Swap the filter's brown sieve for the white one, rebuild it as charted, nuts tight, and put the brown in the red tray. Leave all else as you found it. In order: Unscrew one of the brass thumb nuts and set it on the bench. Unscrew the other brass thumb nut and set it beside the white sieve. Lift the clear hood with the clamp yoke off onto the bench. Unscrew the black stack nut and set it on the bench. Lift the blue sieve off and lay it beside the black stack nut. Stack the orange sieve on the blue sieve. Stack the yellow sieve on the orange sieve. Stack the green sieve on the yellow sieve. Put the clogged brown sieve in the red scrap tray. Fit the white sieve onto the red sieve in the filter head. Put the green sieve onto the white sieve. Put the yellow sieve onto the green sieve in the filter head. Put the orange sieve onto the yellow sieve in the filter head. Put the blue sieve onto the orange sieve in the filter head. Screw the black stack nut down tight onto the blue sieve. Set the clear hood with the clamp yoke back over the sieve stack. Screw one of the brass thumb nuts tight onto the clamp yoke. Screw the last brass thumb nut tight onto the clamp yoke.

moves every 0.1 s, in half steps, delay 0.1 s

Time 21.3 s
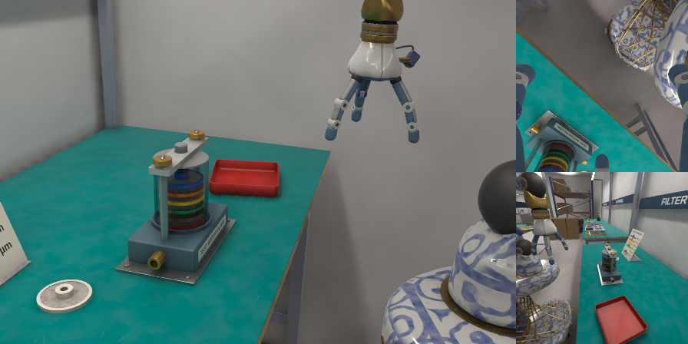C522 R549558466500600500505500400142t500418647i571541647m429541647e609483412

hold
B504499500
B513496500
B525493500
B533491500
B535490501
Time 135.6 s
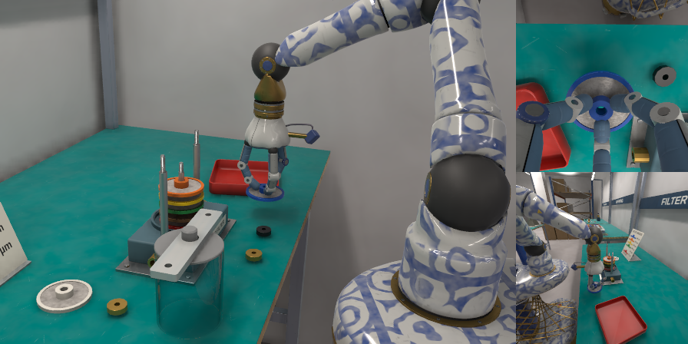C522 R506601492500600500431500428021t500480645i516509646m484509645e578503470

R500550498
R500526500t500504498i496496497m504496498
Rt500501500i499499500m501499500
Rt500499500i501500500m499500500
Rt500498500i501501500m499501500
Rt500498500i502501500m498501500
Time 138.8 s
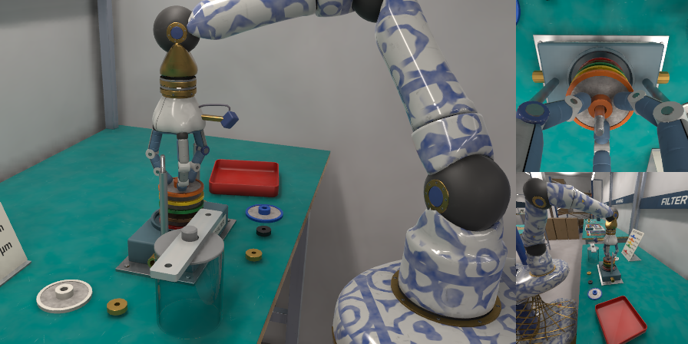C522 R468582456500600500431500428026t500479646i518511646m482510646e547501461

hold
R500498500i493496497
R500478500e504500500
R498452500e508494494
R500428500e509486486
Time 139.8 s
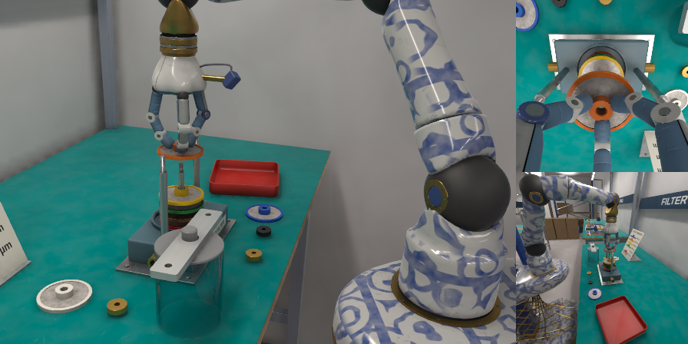C522 R468565456500600500431500428021t500480646i516510645m485509645e549498458

R500498500
R502490500i493495496m507494496
R504480502
R515464515
R532454532
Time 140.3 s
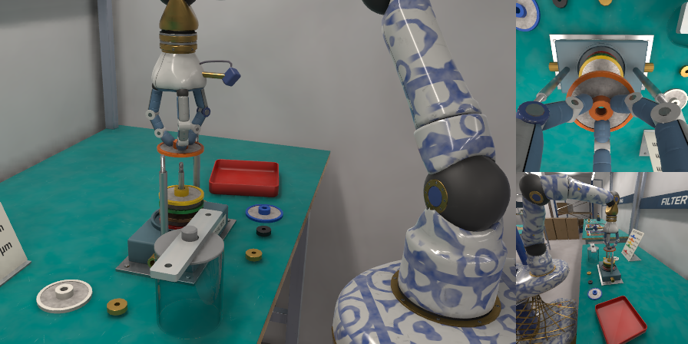C522 R468564456500600500431500428021t500480646i515509645m485509645e549498457

R559464555
R582484574e574484502
R595516587i494494497e582490508
R599546589e579498514
R593576587
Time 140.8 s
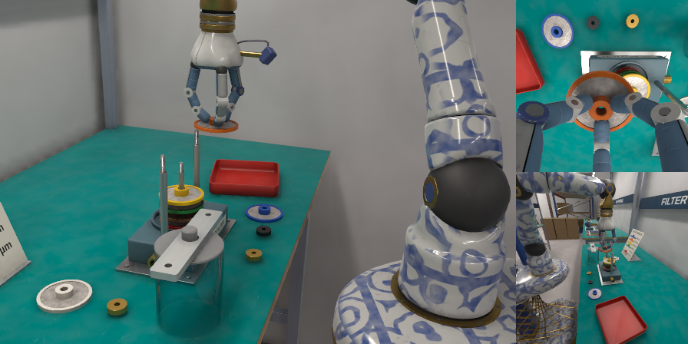C522 R487560474499600500431500428021t500480646i516509645m484509645e569494458

R590596583
R571604564
R548604543
R523604521
R508604506e494532540
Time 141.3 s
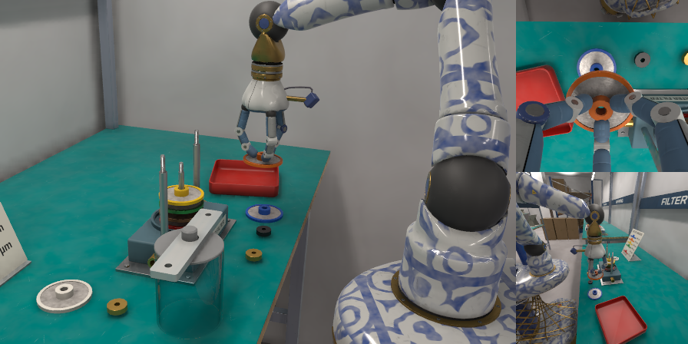C522 R506586491500600500431500428021t500480646i516509645m485509645e579499466

R500594498
R500578498
R500552498
R500528500t500506498i495496498m505496498
R500510500t500502499i498498499m502498499
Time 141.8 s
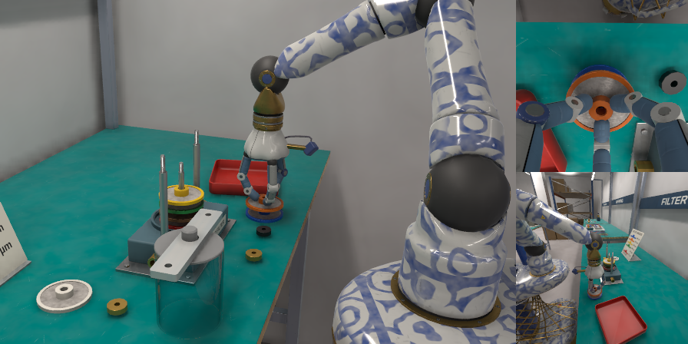C522 R506606491500600500431500428021t500480646i516509645m485509645e576505472

R500500500t500499500i501500500m499500500
Ri501501500m499501500
Rt500498500i502501500m498501500
Rt500498500i502501500m498501500
Rt500495500i504502500m496502500
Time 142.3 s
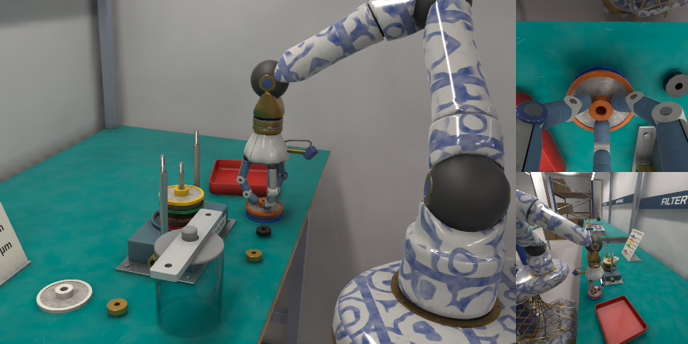C522 R506607492500600500431500428026t500478646i518510645m483510645e575505473

Ri505503500m495503500
R500492500i505503501m495503501
R500482500t500498500
R500456500
R500426500e517476475
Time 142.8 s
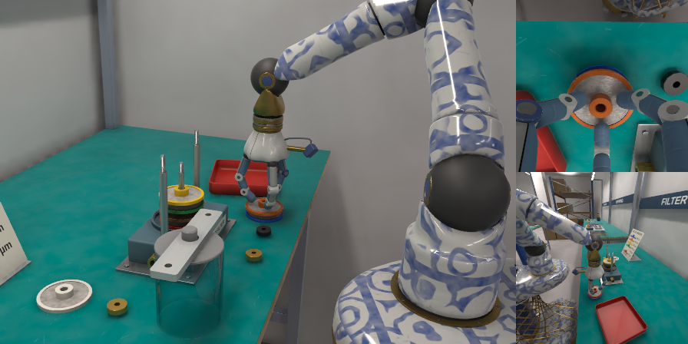C522 R506604491500600500431500428038t500473646i523513646m477513646e576503471

R496402496m499501500e518472467
R490392491
R465386472
R439386445
R414392421
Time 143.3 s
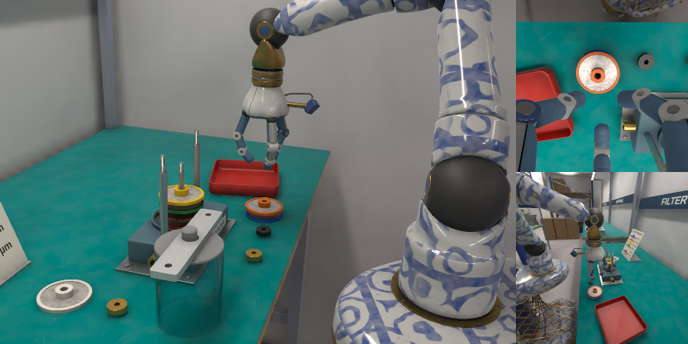C522 R501577487500600501431500428039t500472646i524513646m476514646e575495460

R401402411e431490480
R395430404e418502490
R395466402e410512495
R407506413
R428538432
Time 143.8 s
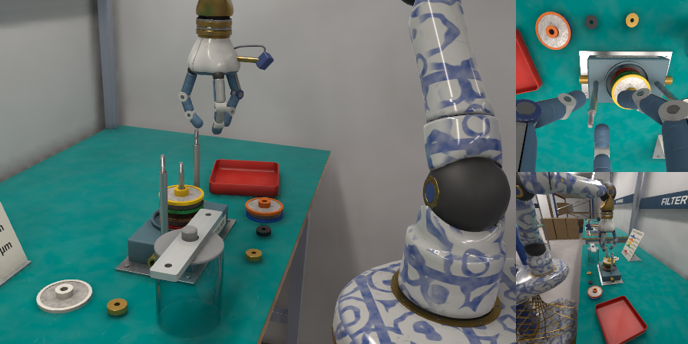C522 R476559463500600500431501428039t500472646i524513646m476514646e555496457

R456566460
R481584483
R496590496
R502588500e491522526
R500566500t500505500i495497500m505497500
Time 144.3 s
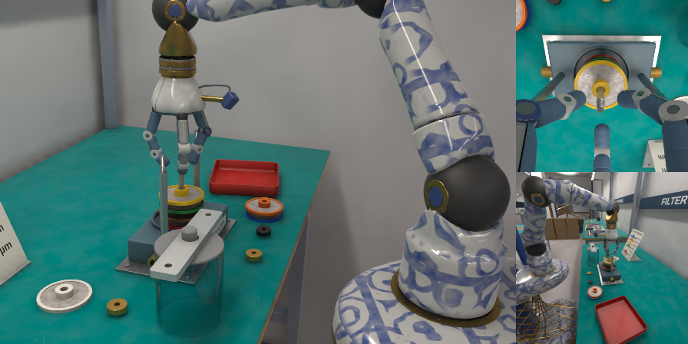C522 R468576456501600500431500428039t500472646i523513646m476514646e548500459

R500538502t500511500i491495500m510494500
R502516500t500508500i494496500m507496500
Rt500503499i495497498m505497498
Rt500504497i493496496m506497496
Rt500506497i491495495m508495495
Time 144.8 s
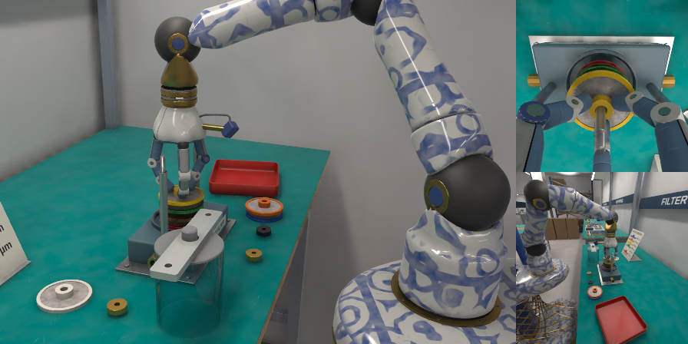C522 R468586456500600500431500428024t500479646i517510646m483510646e546503462

Ri492495496
R500486500t500507498
R500468500m507496498
R500448500
R498432500
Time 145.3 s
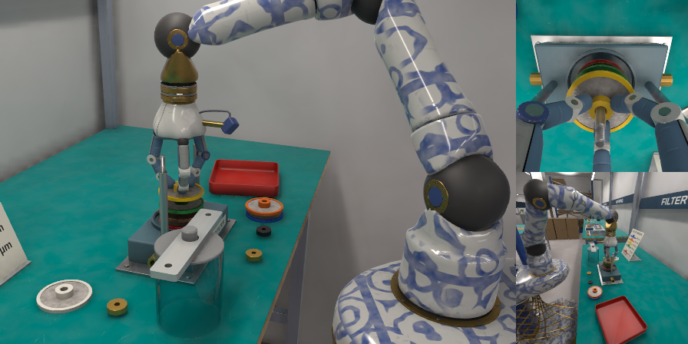C522 R468583456500600500431500428021t500480646i516509645m485509645e547502462

R498424500
R500426498e507488486
R500450500
R500480500
Ri493494497m507495496
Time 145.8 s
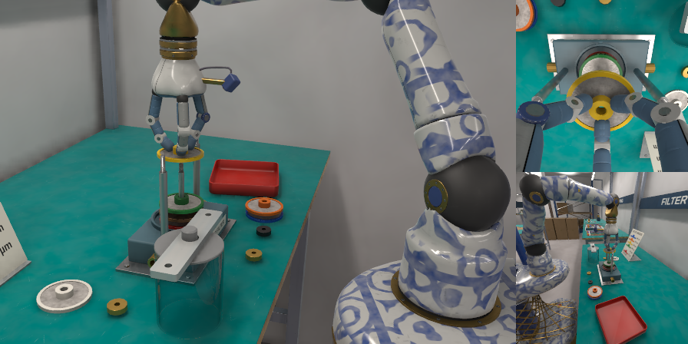C522 R468566456500600500431500428021t500480646i516509645m485509646e549498458

hold
hold
R500492500
R500482502
R511470511
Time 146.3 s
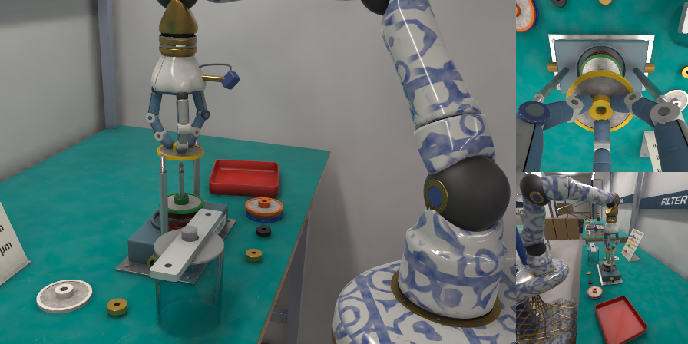C522 R468564456500600500431500428021t500480646i516509645m485509645e549498457

R527458523
R550460545
R571474566
R588502581e576488506
R594530585e577496514
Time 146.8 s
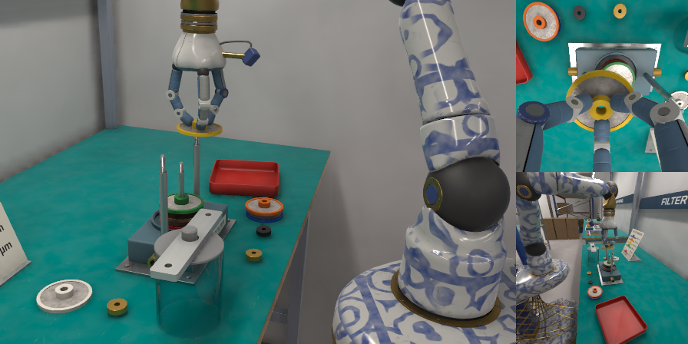C522 R477557465499600500431500428021t500480646i516509646m485509645e559494456

R593562587t500507497i493493496m506495497
R592584585
R578598572
R561600553
R536600532
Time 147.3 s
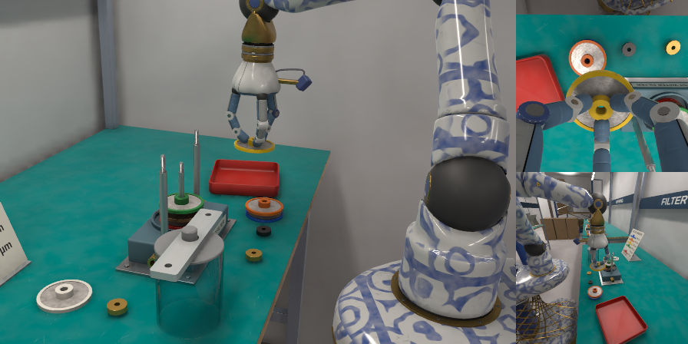C522 R503577489500600500431500428021t500480646i516508645m485508645e578497462

R517600513e500530538
R504592502
R500576500
R500552500
R500528500i494494497m505496497
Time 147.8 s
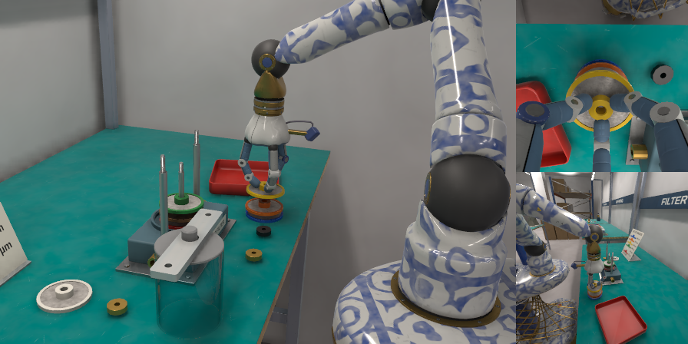C522 R506600492500600500431500428021t500480646i516508645m485508645e577503471

R500512498t500503499i497497499m502498499
R500502500t500499500i501500500m499500500
Ri501501500m499500500
Rt500498500i502501500m499501500
Rt500497500i502501500m498501500
Rt500496500i504502500m496502500
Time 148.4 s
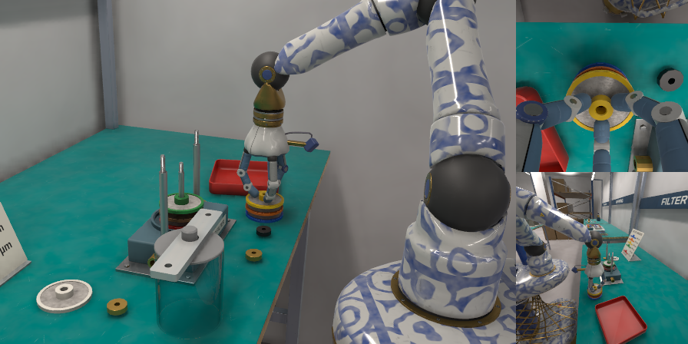C522 R506603492500600500431500428025t500478646i518510646m483509646e576504471

Rt500493500i507504500m494504500
R500494500t500493501i506504501m494504501
R500484500t500494501i504503501
R500460500t500499501
R500430500t500501500e515480477
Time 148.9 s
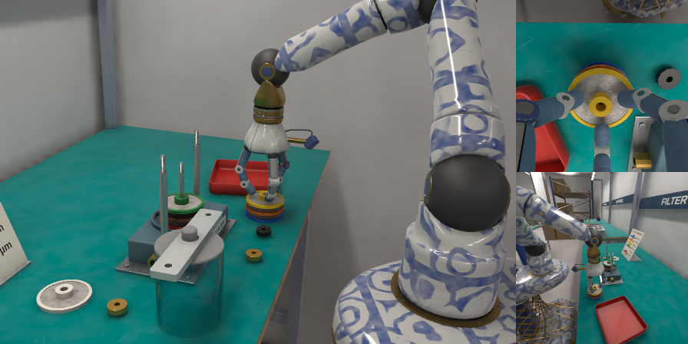C522 R506600492500600500431500428041t500470647i524514646m477513646e576503470

R492408494t500502500
R479394483
R456388460t500501500
R427384434
R406396415e437486477
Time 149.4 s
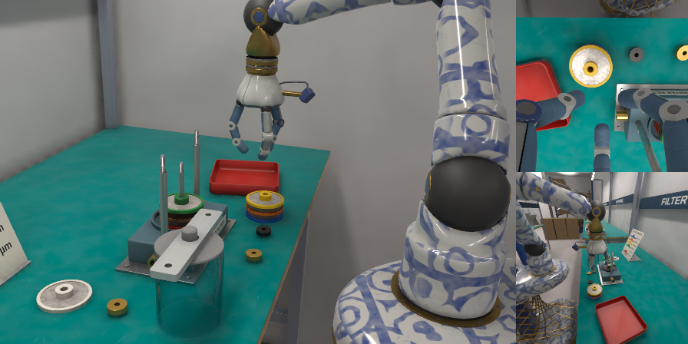C522 R500574486500600501431500428040t500472647i524514646m476514646e577496461

R397414406
R395446404
R399486404
R416524421
R441550445
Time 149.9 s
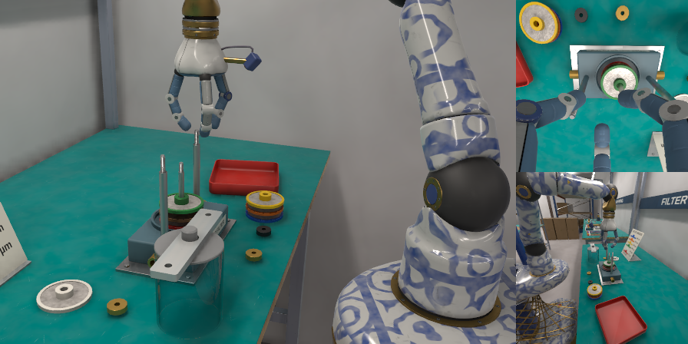C522 R474560461501600500431501428040t500472647i524514646m476514646e557495456

R467574472e467524518
R489592489e483524525
R498596498e489522525
R502592500
R502574500t500506500i495497500m504497500
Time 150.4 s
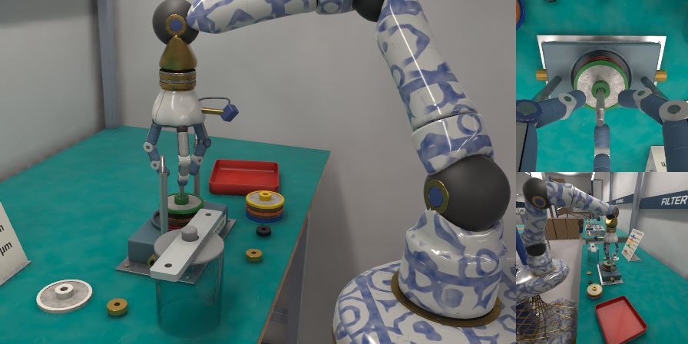C522 R468582456501600500431500428040t500472647i524514646m476514646e547501461

R500546500t500511500i491495500m509495500
R500520500t500503499i496498499m503498499
Rt500506498i492495497m508495497
Rt500508496i490494495m510494495
hold
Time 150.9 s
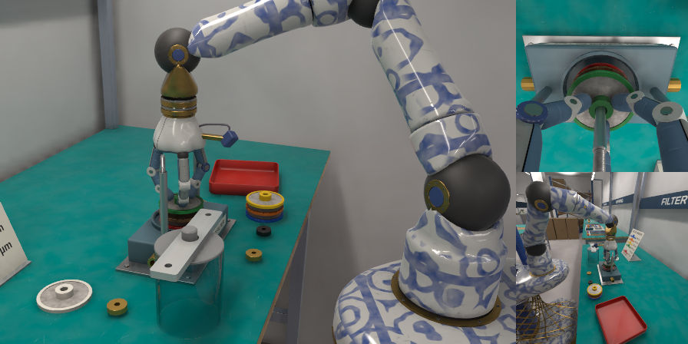C522 R468590456500600500431500428024t500479646i517510645m483509645e545504463

R500500498
R500488498
R500468500
R500442500
R500420500
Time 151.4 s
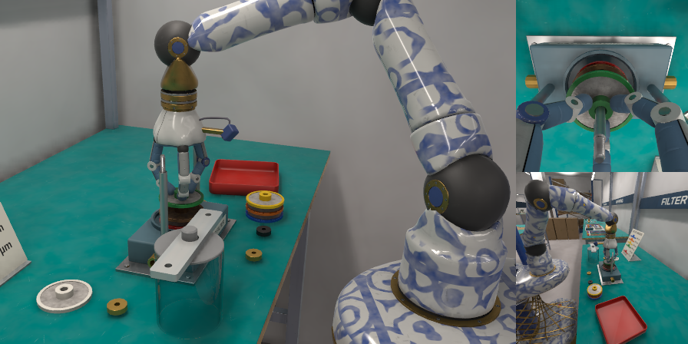C522 R468586456500600500431500428021t500480646i516509645m485509645e546503462

R500412500e513484485
R500412500
R498432500
R498466498
hold
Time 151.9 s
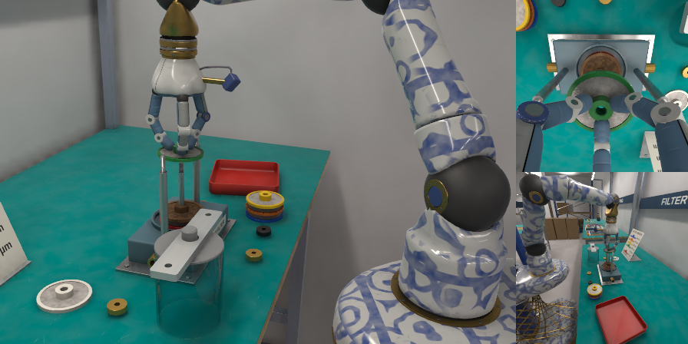C522 R468566456500600500431500428021t500480646i516509645m485509645e549498458

hold
R500488502
R504474504
R519458517
R540452536
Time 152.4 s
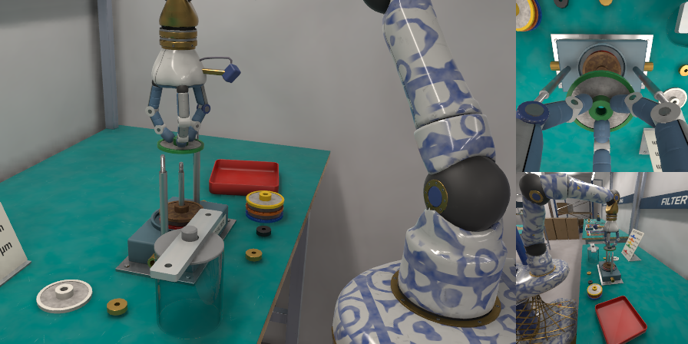C522 R468562457500600500431500428021t500480646i516509645m485509645e549498457

R567464562i494494497m507496497e560482501
R588488581e578484504
R599526591e582490508
R603560594e579500514
R599588591
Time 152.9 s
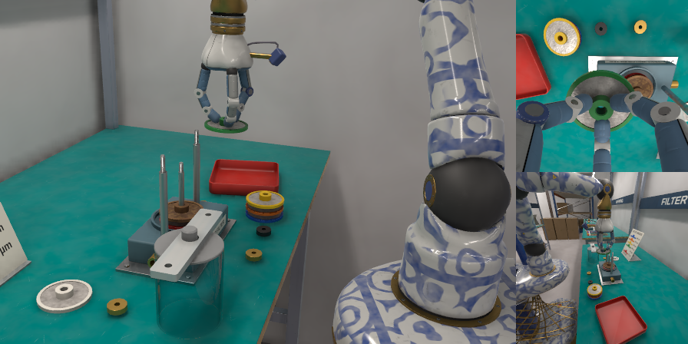C522 R492562478499600500431500428021t500480646i516509645m485509645e570493458

R590606581
R561610555
R536610532
R513600513i492495496m506495497
R504588502e492528536
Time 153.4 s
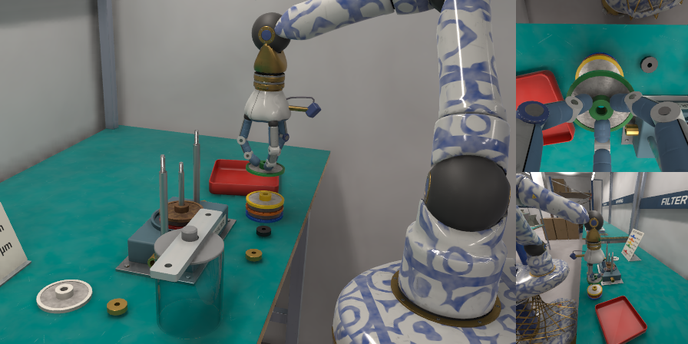C522 R506588491500600500431500428021t500480646i516509645m485509645e579498464

R500558498
R500530498t500506498i494496497m504496498
Rt500502499i498499499m502499499
Rt500499500i501500500m500501500
Ri502500500m499501500
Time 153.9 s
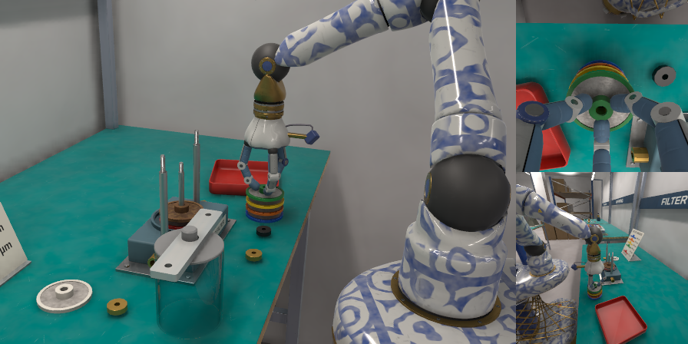C522 R506599491500600500431500428022t500479646i516509645m484509645e577502470

Rt500498500i502501500m499501500
Rt500497500i502501500m498501500
Rt500495500i503502500m496502500
Rt500496500
R500492500t500498500i502501500m498501500
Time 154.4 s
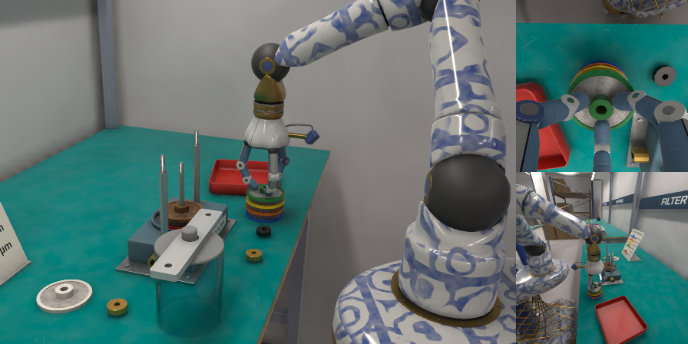C522 R506599491500600500431500428032t500474646i520511645m481511645e577502469

R500480500i503502500m497502500
R500454500t500499501i503502501m497502501
R496426500m497502501
R481404483m497501501
R460392464t500499500e484474465
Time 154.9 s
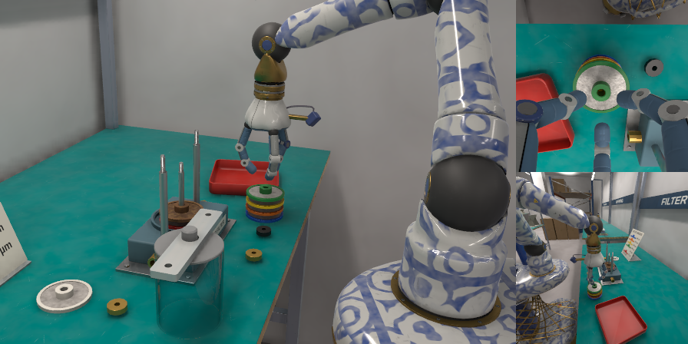C522 R505584490500600500431500428038t500473647i523513646m477513646e578497463

R431388438e462478468
R408392419i501501500e441484473
R397412404e425492480
R395440402e417502488
R401480409e414514495
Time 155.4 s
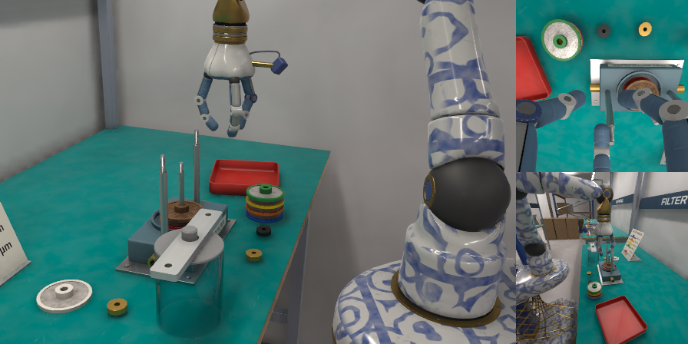C522 R482559469500600500431500428040t500472647i524514646m476513646e562494457

R410516417e420522500
R437548441e442522507
R466570468
R487590487
R496602498
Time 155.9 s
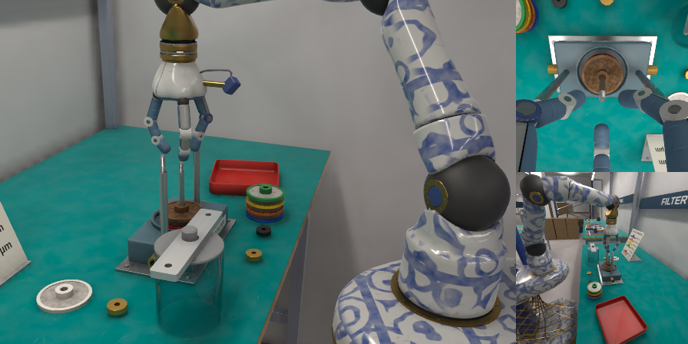C522 R468570456501600500431501428040t500472647i524514646m476513646e549498458

R500602500
R502592500t500501500m501500500e487526525
R502568500t500507500i495497500m505497500
R502538500t500511500i490494500m510495500
R500514498t500501500i498499500m501499500
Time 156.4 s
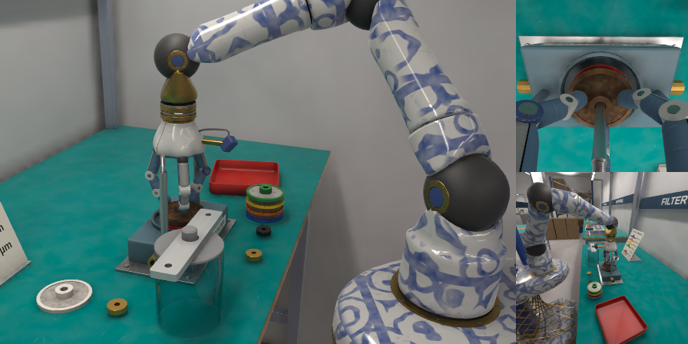C522 R468593456500600500431500428034t500476647i522513646m478512646e545505464

R500504500t500504498i494497498m506497498
Rt500506497i493496496m508496496
Rt500508497i491495496m510495496
Rt500508497
R500482500m507495497
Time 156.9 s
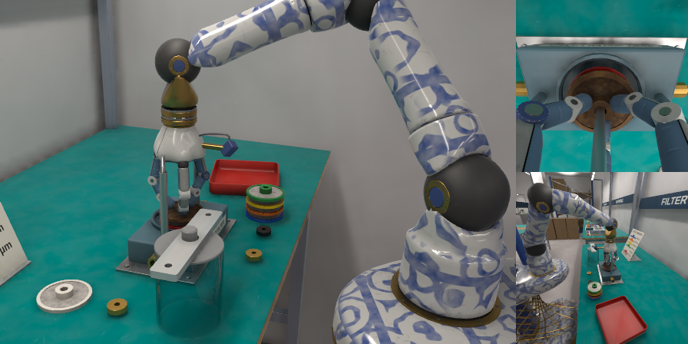C522 R468594456500600500431500428022t500480646i515509645m485509645e544505464

R500456500i494496497
R500426500
R500406500
R500398500e515478481
R498398500e511484483
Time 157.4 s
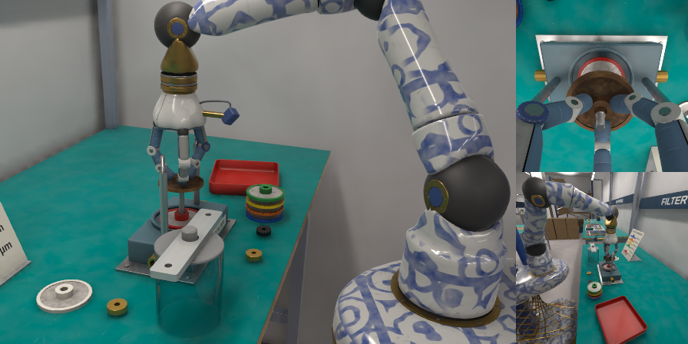C522 R468575456500600500431500428021t500480645i515509645m485510645e548499459

R498428500
R500470498
hold
Rm506494496
R500500500
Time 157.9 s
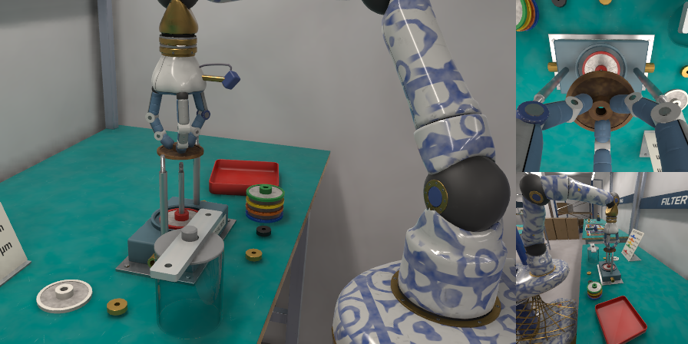C522 R468565456500600500431500428021t500480645i515509645m485510645e549498457

R500494500
R500484502
R503470510
R509456523
R518460543
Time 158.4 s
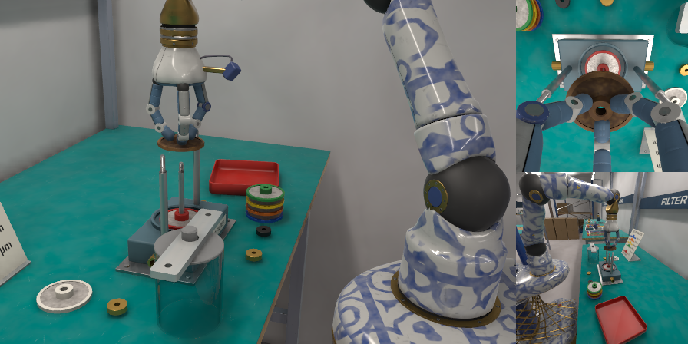C522 R469560458500600500431500428021t500480645i515509645m485509645e550497456

R525470565
R533484590e525508525
R540496608e528516536
R546514619
R546532621
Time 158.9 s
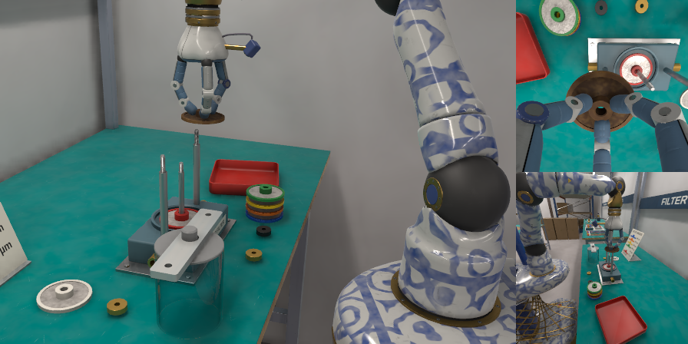C522 R477556479500600500431499428021t500480645i515509645m485509645e555499461

R546552621
R546570623
R546578621e519548555
R546582619e517556557
R542584610
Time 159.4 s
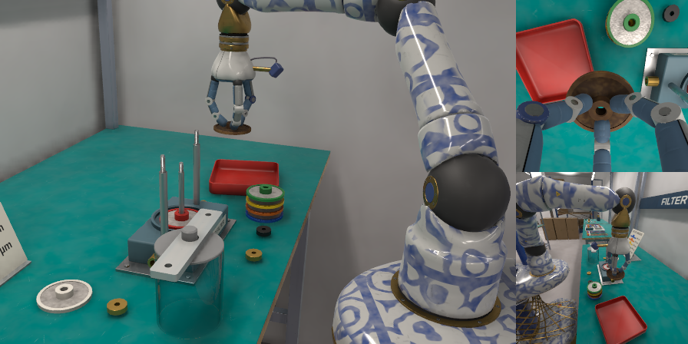C522 R489572512500600499431499428021t500480645i515509645m485509645e561508474

R535584596
R526580571
R517576549
R509560526i495495497m506493496
R503542510
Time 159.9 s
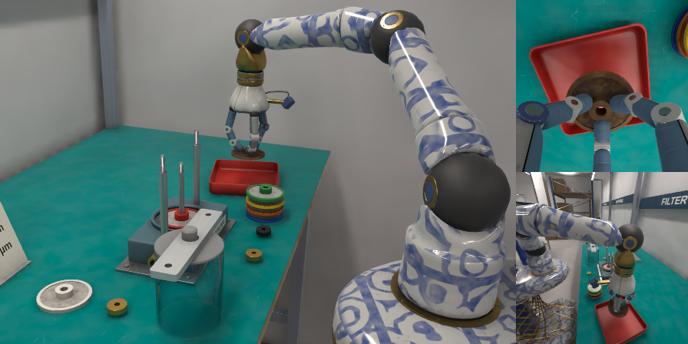C522 R497594532500600499431500428021t500480645i515509645m485509645e562521484

R500520500
R500508500
hold
hold
R500508498
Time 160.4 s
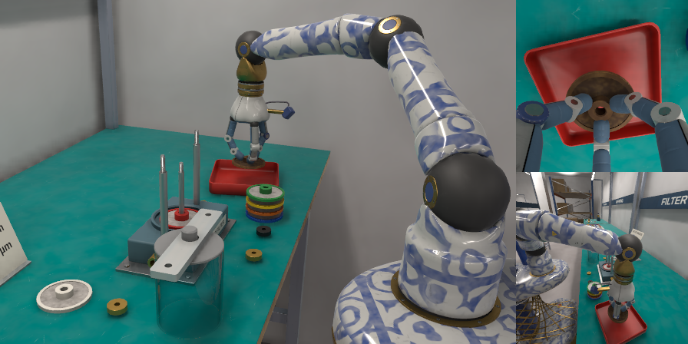C522 R497598533500600500431500428021t500480646i515509645m484508645e563524486

R500518498
R500530500e503516510
R500536500t500508497m506495497
R500538500
R500536500
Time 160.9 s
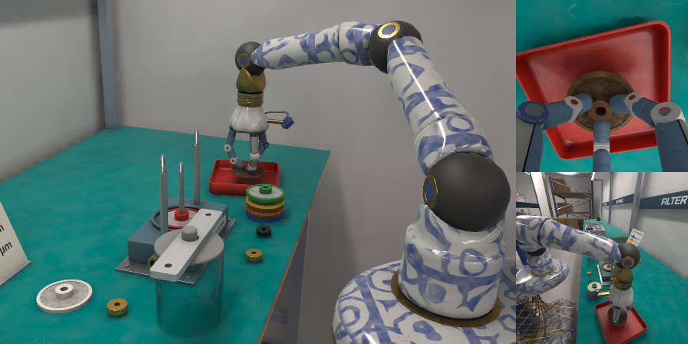C522 R497605533500600500431500428021t500480646i515509645m484508645e563526487

R500528500
R500518498t500506498i496496499m504496498
Rt500502499i499499499m502498499
Rt500499500i501500500m499500500
Rt500498500i501501500m499500500
Rt500498500i502501500m498501500
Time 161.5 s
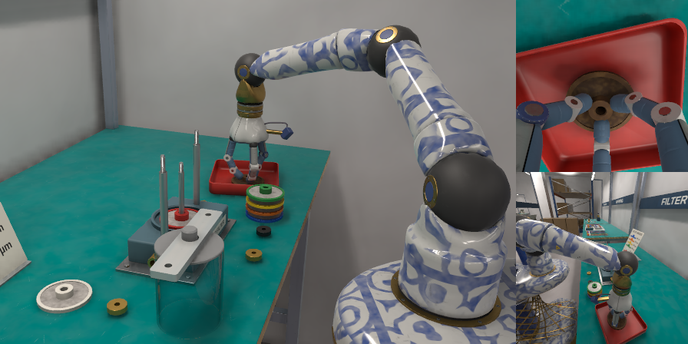C522 R497610532500600500431500428023t500479646i516509645m484509645e563528488

Rt500497500i502501500m498501500
Rt500496500i503502500m496502500
Rt500495500
R500494502i502501500m498501500
R500484500
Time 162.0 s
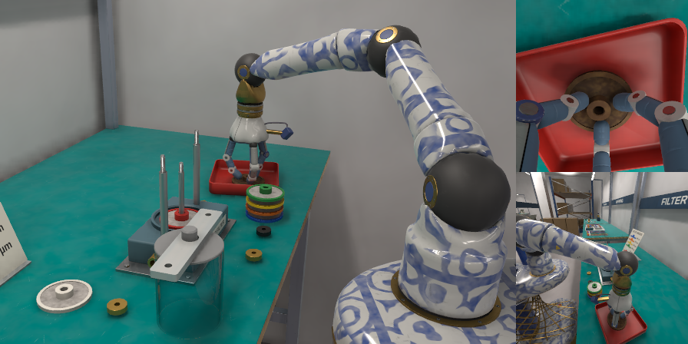C522 R497610532500600500431500428031t500475645i519511645m480511645e563528488

R500464500i502501500m498501500
R500440500t500500501i503502501m497502501
R496426494i503502501
R491424485t500500501i503501501m498502501e499474484
R485424473i502501501
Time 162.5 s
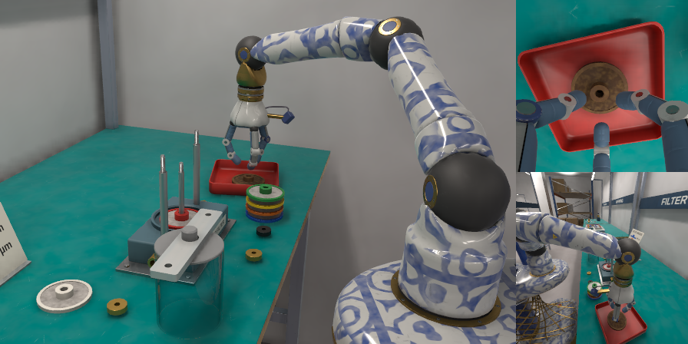C522 R496596532500600501431500428037t500473646i522513646m477513646e563522485

R478426461
R469428444498502500500
R460428430m499500500
R453428413500502500500
R445430401500502500500e474462461
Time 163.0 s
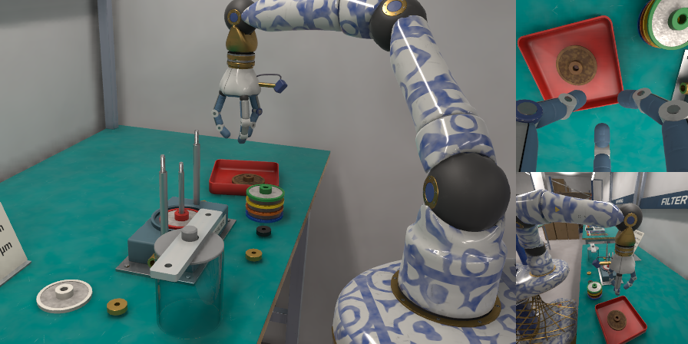C522 R490579520500600500430500428039t500472647i524514647m476514646e560514479

R440430391500504500500e468468460
R434432386e460472458
R432440380498502500500e454476457
R432454378498502500500e452482459
R434476382
